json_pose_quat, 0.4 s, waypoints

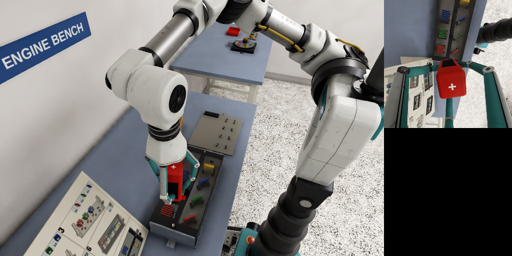R 333 265 231, -2 -3 -100, -97 24 1, 35, tips 0 -26 197, 28 12 199, -11 11 195. Base. Camera 148 557 741, 32 -68 -66, -90 -43 2
{"arm": {"position": [0.333, 0.265, 0.231], "rotation": [0.017, 0.616, -0.787, 0.006], "gripper": 0.035, "thumb": [0.000, -0.026, 0.197], "index": [0.028, 0.012, 0.199], "middle": [-0.011, 0.011, 0.195]}, "base": [0.000, 0.000, 0.000]}

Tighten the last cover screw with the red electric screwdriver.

{"arm": {"position": [0.332, 0.278, 0.223], "rotation": [0.014, 0.616, -0.787, 0.004], "gripper": 0.032, "thumb": [0.000, 0.012, 0.183], "index": [-0.023, -0.019, 0.171], "middle": [0.022, -0.011, 0.177]}}
